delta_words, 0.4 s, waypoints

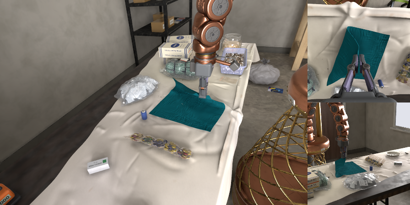R 144 376 568, 0 100 1, -39 1 -92, 3. Camera 457, -6 57 82, 99 10 0

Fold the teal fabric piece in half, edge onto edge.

R left 10 down 26 near 69 ccw 20 open 2
